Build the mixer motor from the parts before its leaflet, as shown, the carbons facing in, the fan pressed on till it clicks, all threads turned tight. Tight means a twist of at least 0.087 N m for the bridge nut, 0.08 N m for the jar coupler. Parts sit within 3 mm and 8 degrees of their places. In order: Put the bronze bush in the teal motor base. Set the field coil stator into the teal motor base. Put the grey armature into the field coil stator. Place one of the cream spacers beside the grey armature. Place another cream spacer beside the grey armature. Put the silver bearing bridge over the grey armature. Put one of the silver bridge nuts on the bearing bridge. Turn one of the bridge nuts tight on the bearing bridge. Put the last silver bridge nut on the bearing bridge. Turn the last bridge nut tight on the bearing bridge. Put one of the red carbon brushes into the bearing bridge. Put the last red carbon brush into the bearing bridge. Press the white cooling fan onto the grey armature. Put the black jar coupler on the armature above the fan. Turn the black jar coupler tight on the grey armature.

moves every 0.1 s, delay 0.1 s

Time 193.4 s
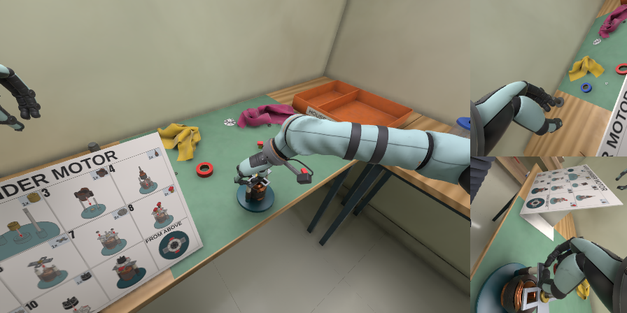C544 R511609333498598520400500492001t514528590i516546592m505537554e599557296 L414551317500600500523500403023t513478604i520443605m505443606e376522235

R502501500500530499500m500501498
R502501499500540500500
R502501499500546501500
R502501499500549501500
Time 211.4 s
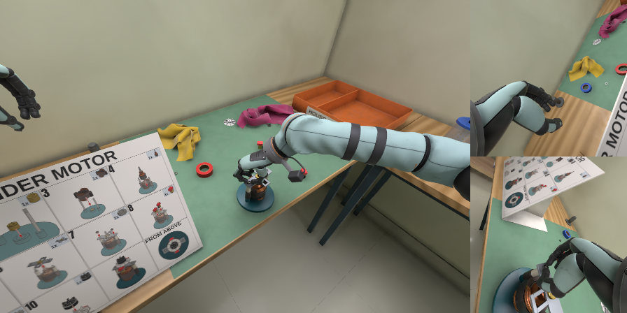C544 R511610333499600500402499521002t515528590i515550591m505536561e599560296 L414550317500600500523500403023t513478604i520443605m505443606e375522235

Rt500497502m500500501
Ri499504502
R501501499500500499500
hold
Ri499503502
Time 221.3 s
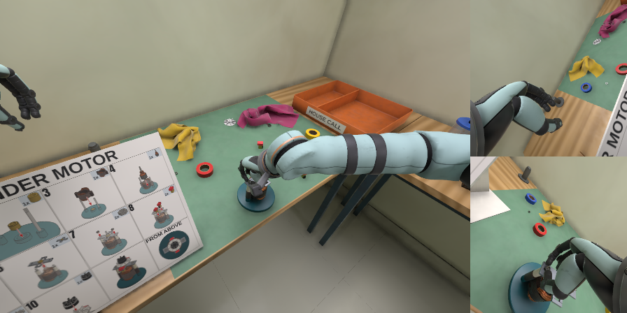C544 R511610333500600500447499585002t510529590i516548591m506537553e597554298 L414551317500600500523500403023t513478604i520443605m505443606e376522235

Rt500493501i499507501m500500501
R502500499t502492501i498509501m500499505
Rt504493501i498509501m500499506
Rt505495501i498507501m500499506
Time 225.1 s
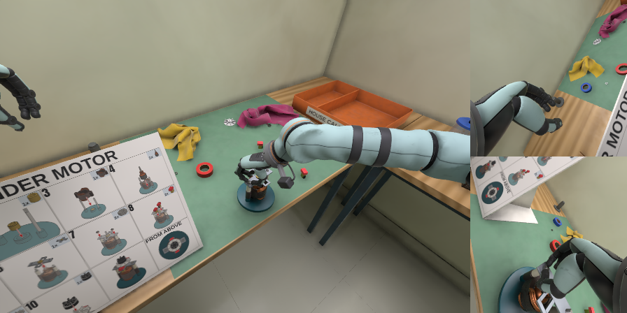C544 R511610333499600500411500545002t515527590i516547591m505536562e600555296 L414551317500600500523500403023t513478604i520443605m505443606e376522235

Rt501514493i502489493m500500497
Rt502518490i503485490
Rm500500497
Rm500500497
Ri503484490
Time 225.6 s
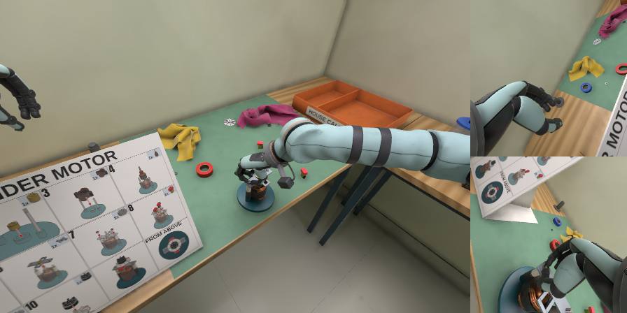C544 R511610333499600500411499545000t515528590i516547591m505536559e600555296 L414550317500600500523500403023t513478604i520443605m505443606e376522235

Rm500500497
R501501499500502499500
R501502499500512499500
R502502499500523500500t503518489m500500498
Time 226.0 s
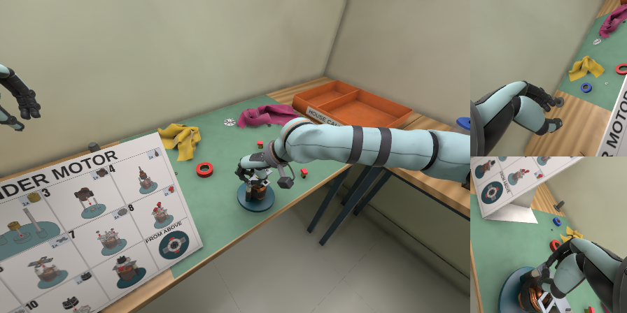C544 R511610333500600500411500546000t514528590i516547591m506536556e600555296 L414551317500600500523500403023t513478604i520443605m505443606e376522235

R502502499500529500500
R503502500500532500500
R503502500500532500500m500501499
R502502499501528500500
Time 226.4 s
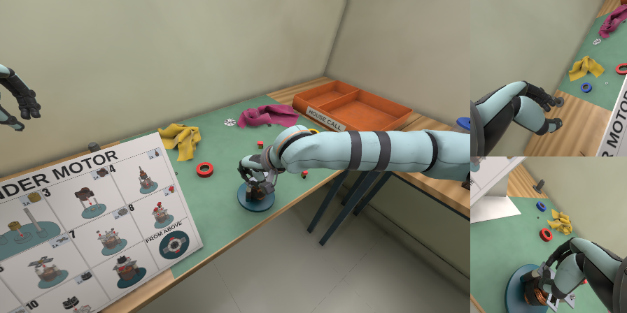C544 R512610333499600500442500581001t512528590i516547591m506537554e597553298 L414551317500600500523500403023t513478604i520443605m505443606e376522235

R502502499501516500500
hold
hold
R501501499500501499500t505514492i503488492m500500499
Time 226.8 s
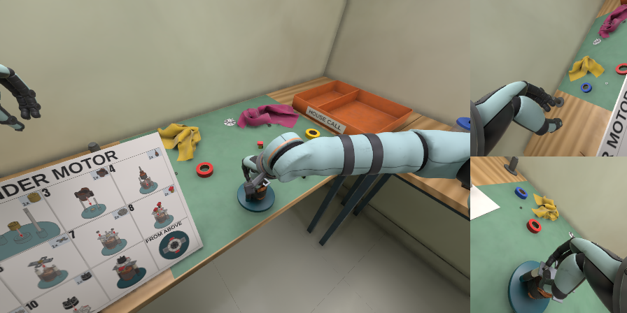C544 R512610333499600501459499591001t512528590i516547591m506537553e595553299 L414551317500600500523500403023t513478604i520443605m505443606e376522235

Rt502505498i501495498m500500499
Rt500499500i500501500m500500501
Rt500499500m500500501
Rt500498500i500503500
R501501499t500497500i499503500
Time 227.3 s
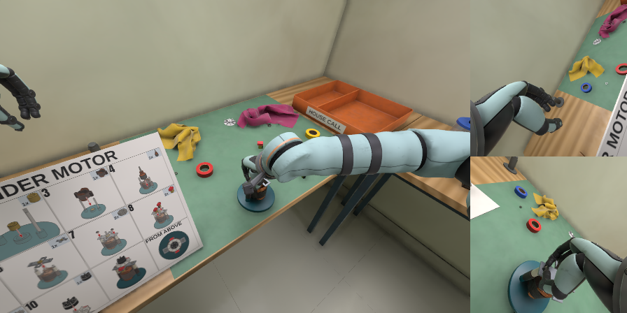C544 R512610333500600501459499591002t512528590i516547591m506537554e594553299 L414551317500600500523500403023t513478604i520443605m505443606e376522235

Rt500493502i499508501m500500501
Rt502492501i499509501m500499504
Rt503493501i499509501m500499506
Rt503495501i499505501m500499506
Rt503497501i499500500m500500505
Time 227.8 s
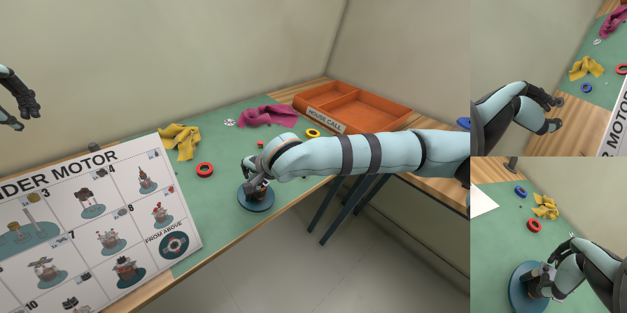C544 R512610333500600501459500591012t513522590i515556591m506536557e594553299 L414551317500600500523500403023t513478604i520443605m505443606e376522235

R501499499i500498500
R501498498
R501497498t501499501
R501497499
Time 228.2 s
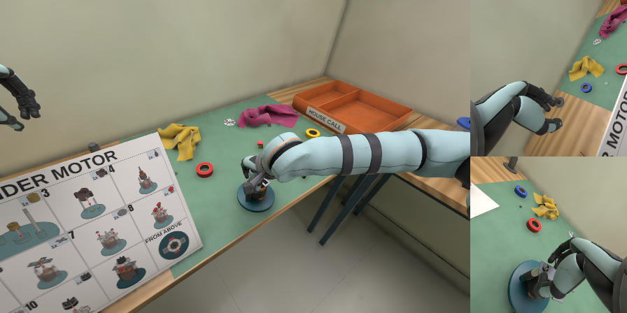C544 R512610333500600500459500591014t515520590i514556592m506536562e594553299 L414550317500600500523500403023t513478604i520443605m505443606e376522235

Rt499503500
Rt499504500
R500498499
hold
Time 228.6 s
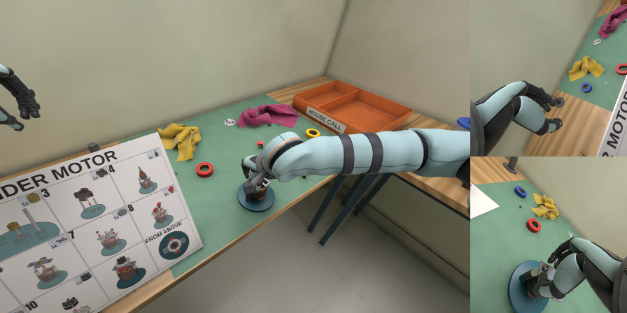C544 R512609333500600501459500591012t515521591i514556592m506536562e595553299 L414550317500600500523500403023t513478604i520443605m505443606e376522235

hold
hold
R501498499499483500500t500499500i500499500
R500498499499465500500t500502499i501496499m500500499
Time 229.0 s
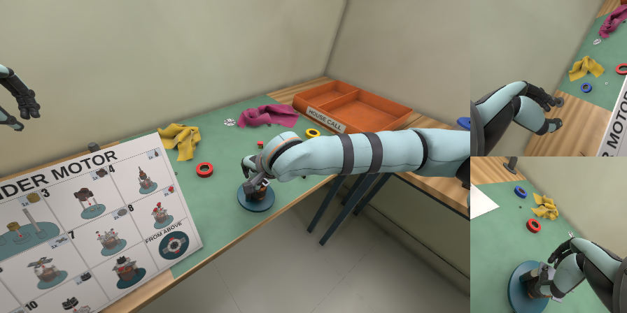C544 R512609333500600500456500590010t515523591i514556591m506536562e594552299 L414551317500600500523500403023t513478604i520443605m505443606e376522235

R500498500500460501500t500500499i500499500m499500500
R500499500501463501500t500501500i500501500m500500501
R500498500501477501500t500499501m500500501
R500498500500492501500
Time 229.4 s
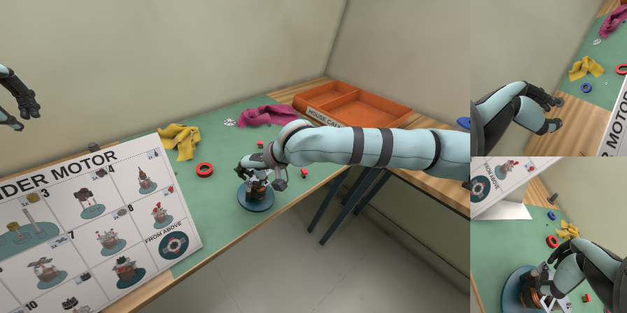C544 R511609333500600500416500554009t515524590i515555591m505536562e599554296 L414550317500600500523500403023t513478604i520443605m505443606e375522235

hold
hold
R501499498500498500500t500503499i500497500
R500499498500495500500i500498500
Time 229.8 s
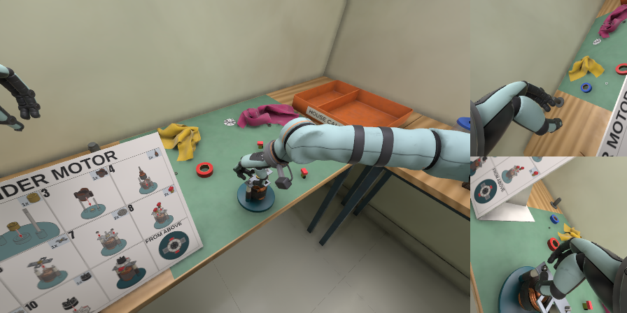C544 R511609333500600500414500550010t515523591i515556591m505536562e600554296 L414550317500600500523500403023t513478604i520443605m505443606e376522235

R500499499500495500500t500509497i501493497m500500498
R500499499500497500500t500500499i500499500m500501500
Rt501504498i501494498m500500499
R500500499t501509496i501491496m500500497
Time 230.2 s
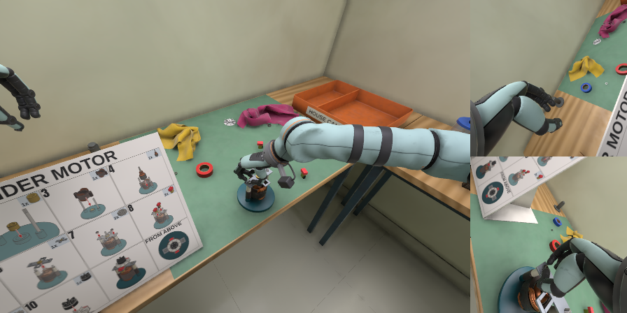C544 R511609333500600500411500545004t515528589i515551590m505537562e600554296 L414550317500600500523500403023t513478604i520443605m505443606e375522235

R501502499t501511496i502489495m500500497
R500502499t500498502i499505503m500500502
Ri499505503m500500502
Rt500497502i499506503
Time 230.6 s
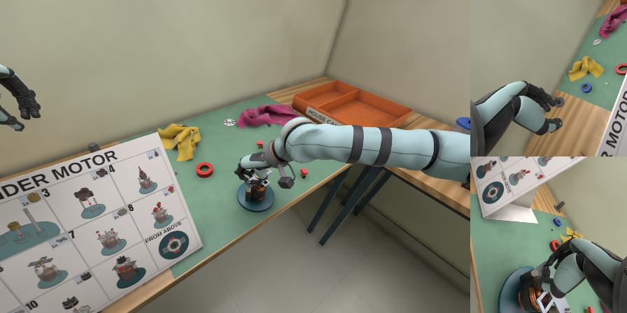C544 R511610333500600500411500545002t515528590i515550591m505536561e600555296 L414551317500600500523500403023t513478604i520443605m505443606e375522235

Rm500500501
R501501499
Rt500500501i500499501
Ri500496501
hold
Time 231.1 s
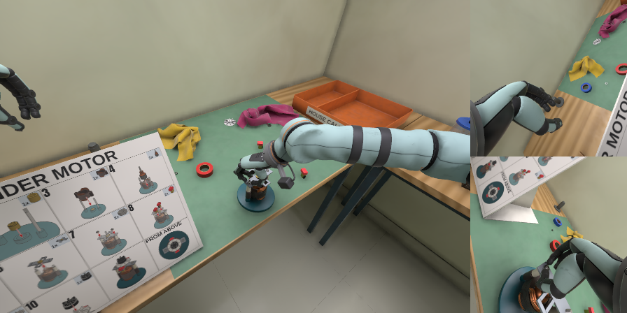C544 R511610333500600500411500545004t515527590i515550591m505536562e600555296 L414551317500600500523500403023t513478604i520443605m505443606e376522235

Ri501496500
Ri501496500
Rt500503499i500497499
Rt501511495i501491495m500500498
Rt502518489i503485489m500500497
Rt503520488i504483488
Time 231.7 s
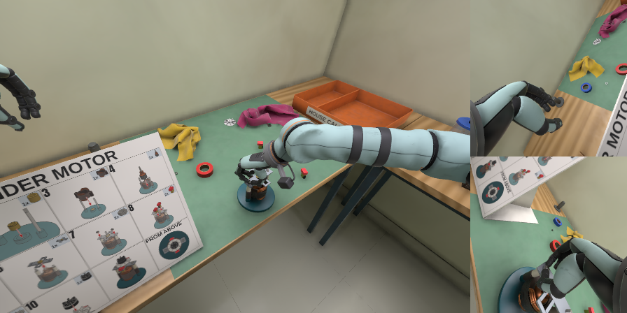C544 R511610333500600500411500545001t515528590i516546591m506536561e600555296 L414551317500600500523500403023t513478604i520443605m505443606e376522235

Rt503521487i504482487m500500497
Rm500500497
hold
Rm500500497
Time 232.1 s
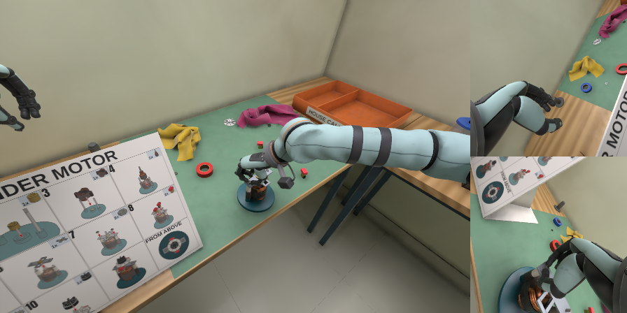C544 R511610333500600500411500545001t515528590i516547591m506537557e600555296 L414551317500600500523500403023t513478604i520443605m505443606e376522235

R501502499500501500500
R501502499500511500500
R502502499500522499500m500500498
R502502499500529500500
R502502499500533500500
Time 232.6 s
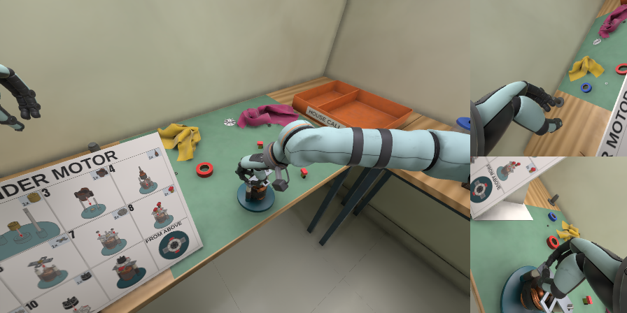C544 R511610333500600500420500559000t514529590i516547591m506537555e599554296 L414551317500600500523500403023t513478604i520443605m505443606e376522235

R502502499500532500500m500501499
R502502499500527500500
R503502500500516500500
R503502500500506500500
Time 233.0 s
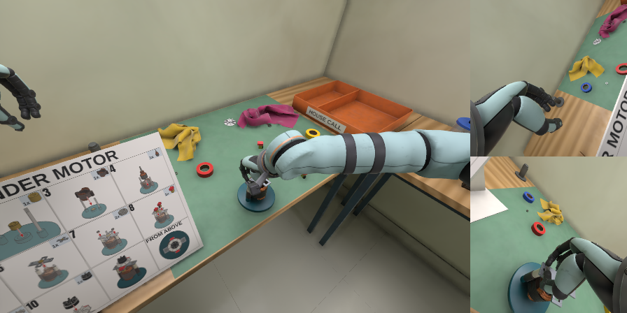C544 R511610333500600500456500590001t510528590i516547591m506537553e595553299 L414551317500600500523500403023t513478604i520443605m505443606e376522235

hold
hold
Rt507517490i502485490
Rt503506497i501495497
Rt500499500i500501500
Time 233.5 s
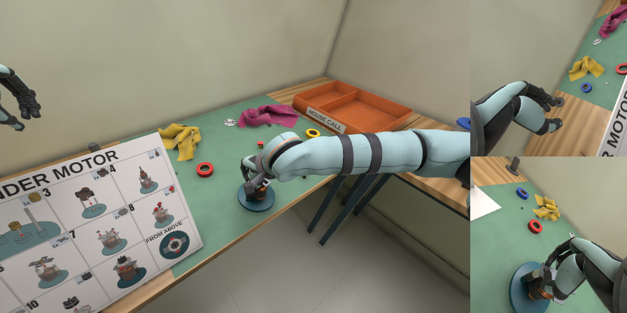C544 R511610333500600500458500591001t510528590i517547591m506538553e595553299 L414551317500600500523500403023t513478604i520443605m505443606e376522235

Rt500498500
R502501499t499497500i499502500
Rt499497501i499503501
Rt500494501i499508501m500500501
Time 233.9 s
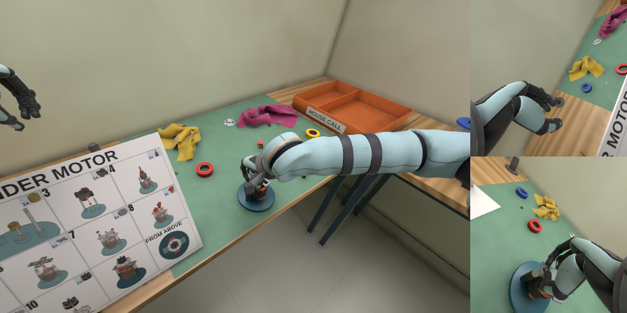C544 R512610333500600500458500591003t510527589i516547590m506538553e595553299 L414551317500600500523500403023t513478604i520443605m505443606e376522235

Rt502493501i498510501m500499505
Rt505494501i498510501m500500505
Rt506496501i498507501m500500505
Rt506497501i500501500m500500505
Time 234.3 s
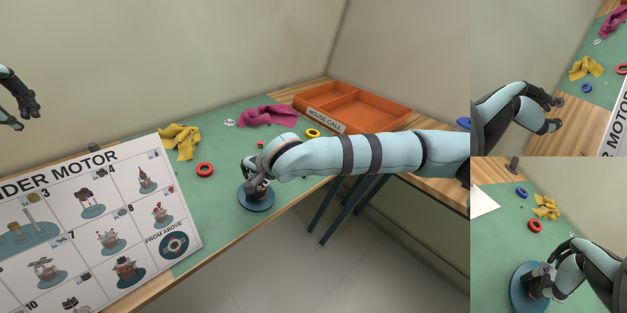C544 R512610333500600500458500591013t512522589i514557591m506537557e595553299 L414550317500600500523500403023t513478604i520443605m505443606e376522235

R500499498t504498501i500498500
R500498498
R501497499i500498500
R501497499t500500501m500500501
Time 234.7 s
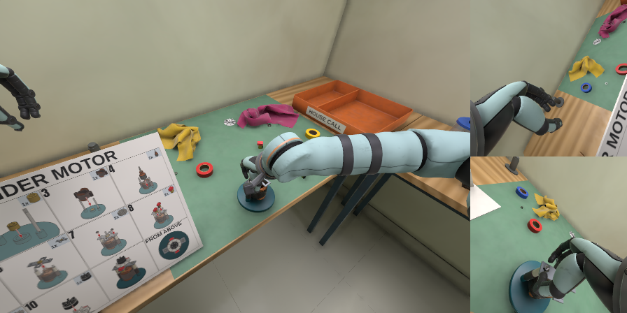C544 R512610333500600500458500591014t516521590i514557591m506537561e595553299 L414550317500600500523500403023t513478604i520443605m505443606e376522235

R501497499t498502501
Rt498503500
hold
hold
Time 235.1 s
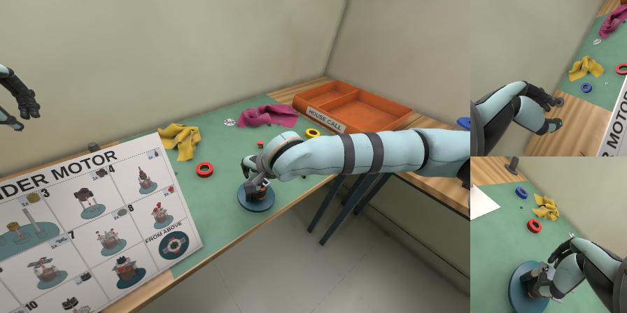C544 R512609333500600500458500591012t515522591i514556591m506537562e595552299 L414550317500600500523500403023t513478604i520443605m505443606e376522235

R500489499
R500477499
R501467499
R501461499
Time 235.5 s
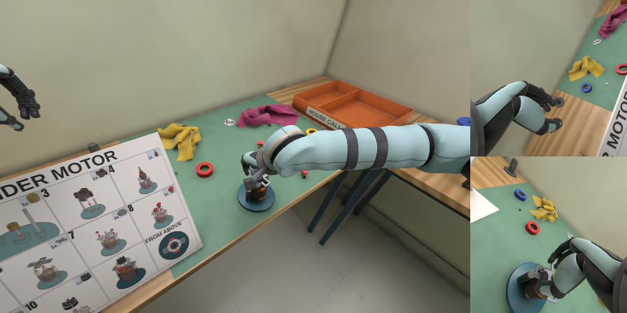C544 R512603333500600500458500591011t515523590i514556591m506537562e595547298 L414550317500600500523500403023t513478604i520443605m505443606e376522235

R501466499
R500476499e498483498
R500487500e498489499
Re500498500
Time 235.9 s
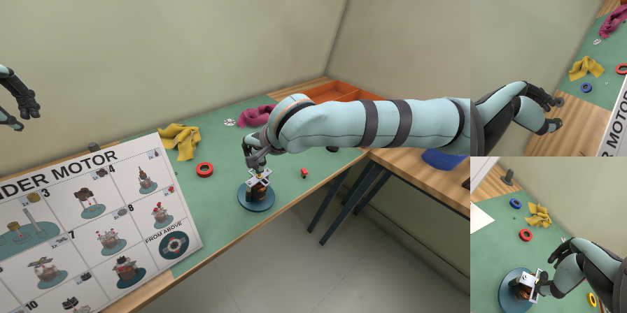C544 R512591333500600500458500591011t515523590i514556591m506537562e595541297 L414550317500600500523500403023t513478604i520443605m505443606e376522235

R501498499
hold
hold
hold
B501498505
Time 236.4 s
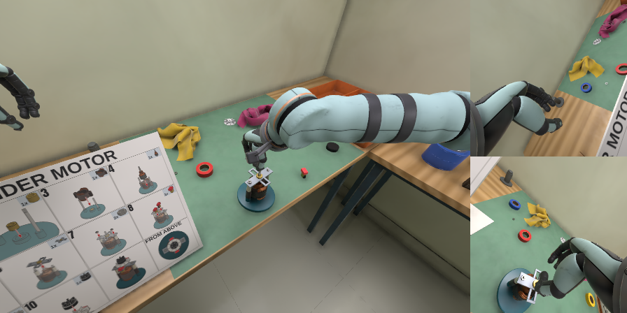C544 R512590333500600500458500591011t515523590i514556591m506537562e595540297 L414550317500600500523500403023t513478604i520443605m505443606e376522235

B503491518
B506483535
B509476549
B511472556
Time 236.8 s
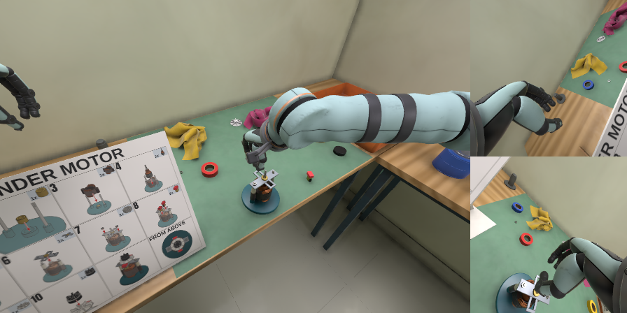C544 R512590333500600500458500591011t515523590i514556591m506537562e596540300 L414550317500600500523500403023t513478604i520443605m505443606e378522234

B511473556
R500499499 B509477549
B506484534
B503493516
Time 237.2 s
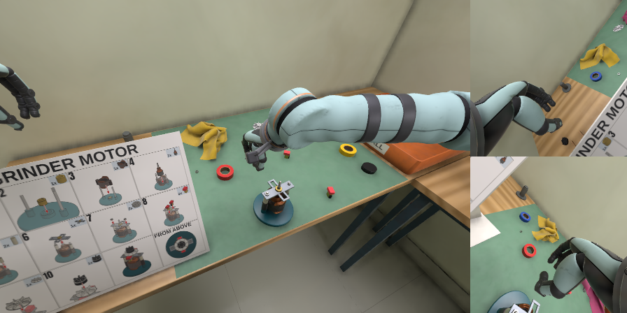C544 R511590333499600500458500591011t515523590i514556591m506537562e594540296 L414550317500600500523500403023t513478604i520443605m505443606e374522234

hold
hold
hold
hold
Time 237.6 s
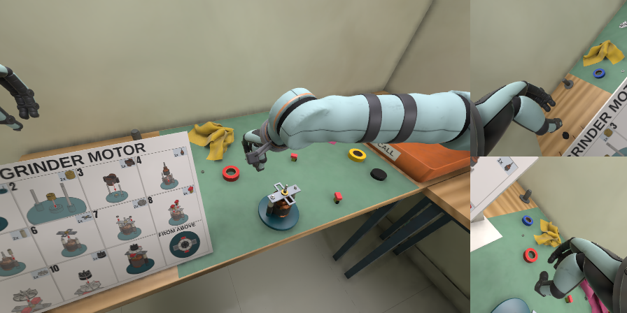C544 R512590333500600500458500591011t515523590i514556591m506537562e596540297 L414550317500600500523500403023t513478604i520443605m505443606e376522235

hold
hold
hold
hold
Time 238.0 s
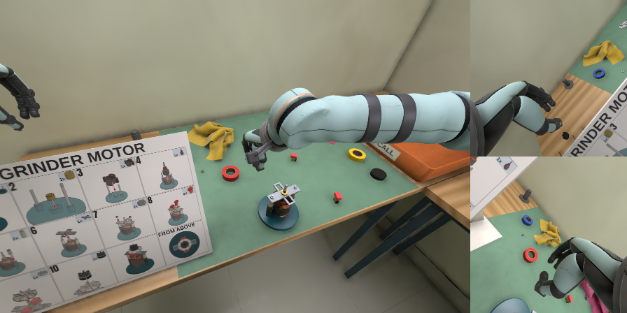C544 R512590333500600500458500591011t515523590i514556591m506537562e595540296 L414550317500600500523500403023t513478604i520443605m505443606e375522235

R494504504500497500500t500499500i500501500
R487510511500495500500
R481515516500493500500
R476518520501490500500
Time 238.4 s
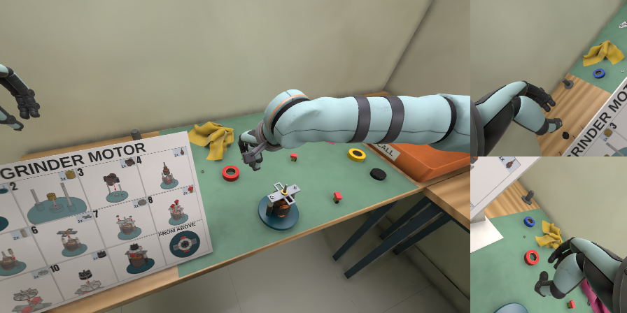C544 R508593336500600500454500589012t515522590i514557591m506537562e590544300 L414550317500600500523500403023t513478604i520443605m505443606e376522235

R473521523501489500500
R471522524501488501500
R470523524501487501500
R470523525501487501500
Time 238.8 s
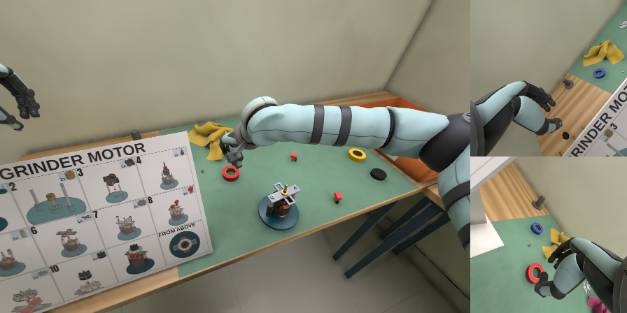C544 R495603347500600499439501579012t515522590i514557591m506537562e578554305 L414550317500600500523500403023t513478604i520443605m505443606e376522235

R470523525501488501500
R470523525501488501500
R472521523501489501500
R475519520501490500500
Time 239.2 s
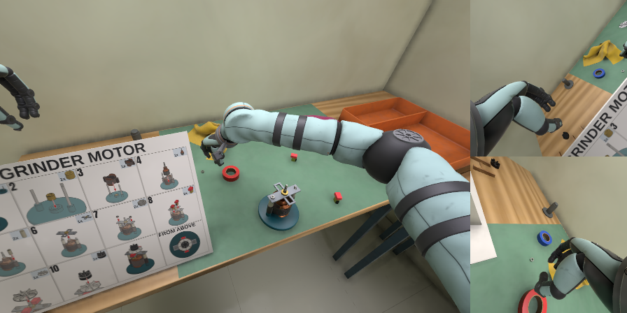C544 R481614358500600499425501566012t515522590i514557591m506537562e561564307 L414550317500600500523500403023t513478604i520443605m505443606e376522235

R481515516502492500500
R487509511502495501500
R494504505
hold
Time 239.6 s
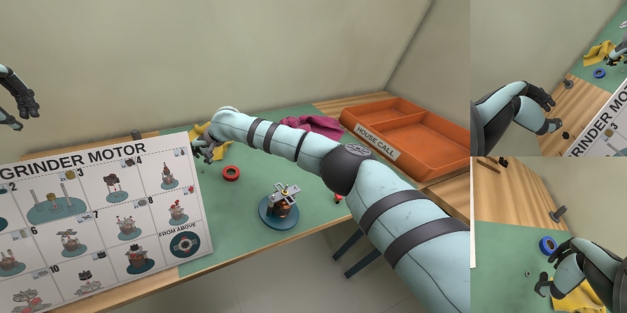C544 R474620365500600499418501558012t515522590i514557591m506537562e549568306 L414550317500600500523500403023t513478604i520443605m505443606e376522234

hold
hold
hold
R501498499500499500500
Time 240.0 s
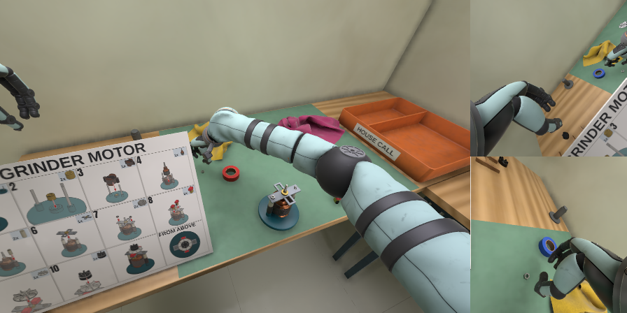C544 R473621365500600500418500558012t515522590i514557591m506537562e549568306 L414550317500600500523500403023t513478604i520443605m505443606e376522235

R501500498500498500500
R502502497500496500500
R503506495500492500500
R503510494500488500500
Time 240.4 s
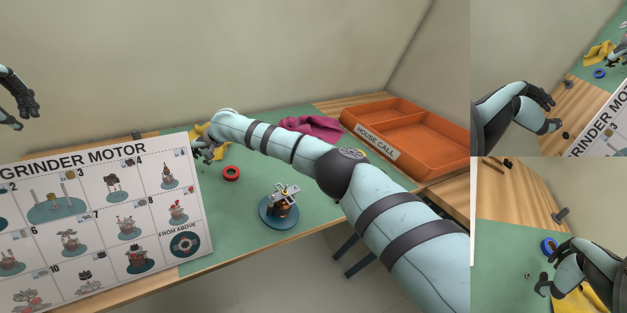C544 R474622364500600500415500553012t515522590i514557591m506537562e549569306 L414550317500600500523500403023t513478604i520443605m505443606e376522235

R502514494500488501500
R502518495500489501500
R502518497501493500500
R501516498500497500500
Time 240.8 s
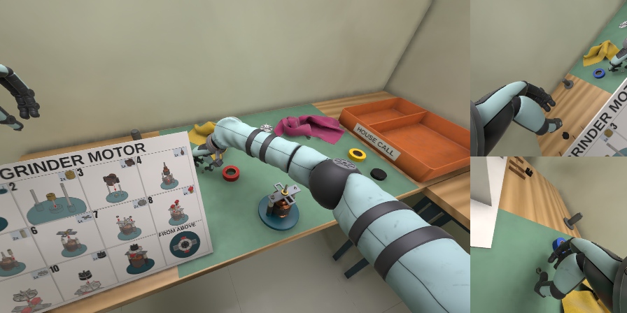C544 R474630363500600500407500538012t515522590i514557591m506537562e547575304 L414550317500600500523500403023t513478604i520443605m505443606e376522235

R501509498
R501503498
R502501498
hold
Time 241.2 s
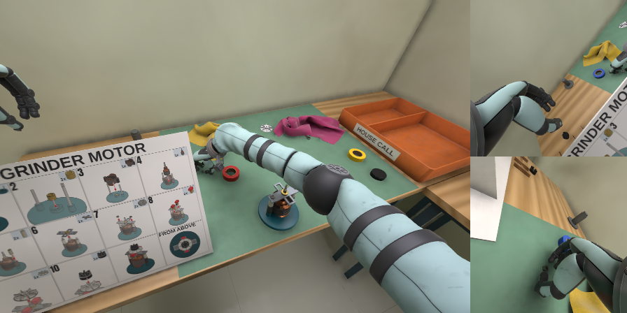C544 R474633363499600500407500537012t514522590i514557591m506537562e545577303 L414550317500600500523500403023t513478604i520443605m505443606e376522235

Ri500500501
Rt500505500i500496501
hold
hold
Ri500496501
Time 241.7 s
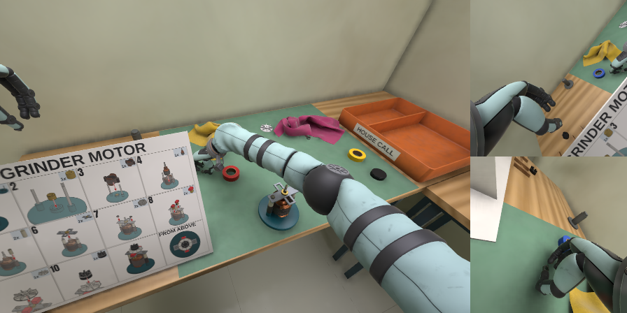C544 R474633363499600500407500537006t514526590i515553591m506537562e545577303 L414550317500600500523500403023t513478604i520443605m505443606e376522235

Ri500496501
Rt500501501i500496501
Rt500502501i500496501
Ri500496501
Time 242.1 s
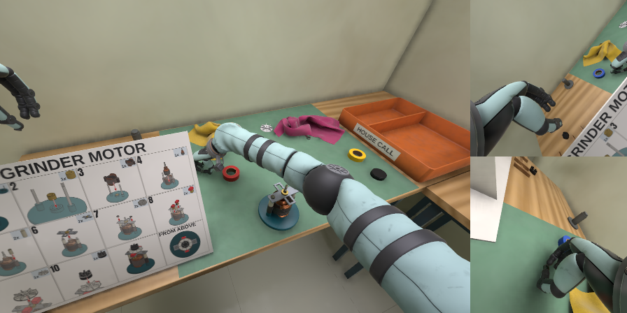C544 R474633363499600500407499537003t514527590i515550591m506537562e545577303 L414550317500600500523500403023t513478604i520443605m505443606e376522235

Rt500503500i500496501
Rt500501499i500499499
Rt501505497i501496497m500500498
Rt501508495i501493495m500500497
